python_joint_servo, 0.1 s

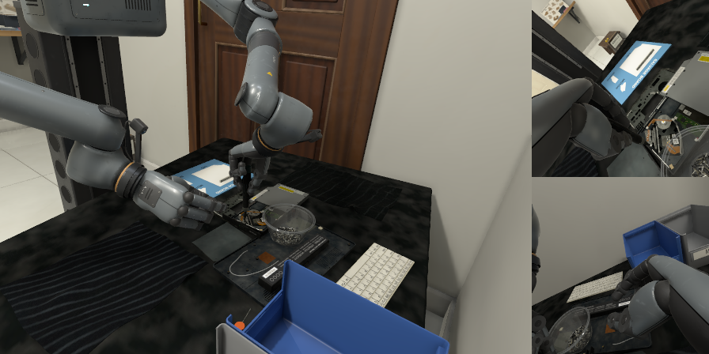R joints 29 61 -69 109 145 28 -10, 518 -95 642, 30 82 -49, 94 -35 0, 8, tips 17 29 123, 25 64 125, 6 44 75, -13 40 67. L joints 64 16 -79 58 99 -100 -143, 486 48 617, -6 -5 -100, 96 -26 -5, 7, tips 16 -34 123, 24 -57 124, 6 -59 124, -14 -43 56. Torso joints 527. Base. Camera 883 -468 960, -50 74 -44, 81 59 7
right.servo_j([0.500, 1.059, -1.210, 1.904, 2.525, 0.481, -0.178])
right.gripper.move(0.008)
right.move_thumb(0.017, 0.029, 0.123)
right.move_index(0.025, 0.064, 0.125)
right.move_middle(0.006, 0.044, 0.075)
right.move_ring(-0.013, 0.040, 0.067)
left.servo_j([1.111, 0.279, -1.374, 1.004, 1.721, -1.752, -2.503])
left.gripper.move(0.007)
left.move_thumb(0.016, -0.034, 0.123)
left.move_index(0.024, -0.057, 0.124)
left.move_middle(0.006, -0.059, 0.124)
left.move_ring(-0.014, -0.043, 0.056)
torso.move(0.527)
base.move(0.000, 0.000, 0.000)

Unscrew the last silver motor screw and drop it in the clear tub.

right.servo_j([0.502, 1.060, -1.211, 1.906, 2.527, 0.482, -0.179])
right.move_thumb(0.016, 0.029, 0.124)
right.move_index(0.025, 0.063, 0.125)
right.move_ring(-0.013, 0.040, 0.066)
left.servo_j([1.034, 0.425, -1.273, 1.130, 1.821, -1.582, -2.139])
left.gripper.move(0.000)
left.move_thumb(0.022, -0.069, 0.106)
left.move_index(0.023, -0.039, 0.116)
left.move_middle(0.006, -0.039, 0.112)
left.move_ring(-0.013, -0.042, 0.057)
